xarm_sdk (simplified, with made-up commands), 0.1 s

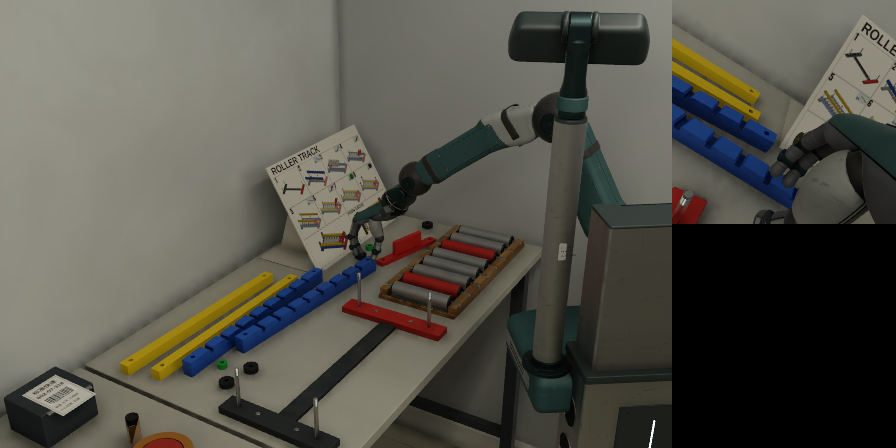R 389 476 120, -9 10 -99, 73 68 0, 33, tips 15 23 124, 24 71 126, 6 71 125. Base. Camera -1287 598 955, 91 -3 -41, -4 -100 -2
arm.set_servo_cartesian([389.0, 475.8, 120.2, -180.0, -7.6, 133.1])
arm.set_gripper_position(292)
arm.move_thumb(15.1, 23.0, 123.9)
arm.move_index(23.8, 70.8, 125.5)
arm.move_middle(6.4, 71.0, 125.4)
base.move(0.0, 0.0, 0.0)

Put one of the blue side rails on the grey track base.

arm.set_servo_cartesian([373.3, 528.4, 112.1, -179.8, -8.7, 135.6])
arm.set_gripper_position(298)
arm.move_thumb(15.2, 22.1, 123.9)
arm.move_index(23.8, 70.3, 125.9)
arm.move_middle(6.8, 71.3, 124.7)
